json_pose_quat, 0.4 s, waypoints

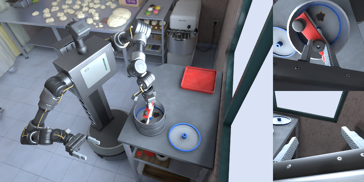R 478 -374 182, 95 29 -7, 30 -86 42, 110. L 549 24 194, 0 0 -100, -89 45 0, 29. Camera 1002 -468 1066, -50 45 -74, 76 64 -11
{"right": {"position": [0.478, -0.374, 0.182], "rotation": [0.044, 0.684, 0.261, 0.680], "gripper": 0.110}, "left": {"position": [0.549, 0.024, 0.194], "rotation": [0.001, -0.524, 0.852, 0.000], "gripper": 0.029}}

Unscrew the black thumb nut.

{"right": {"rotation": [0.045, 0.684, 0.260, 0.680]}, "left": {"position": [0.549, 0.024, 0.195], "rotation": [0.001, -0.865, 0.501, 0.001], "gripper": 0.017}}
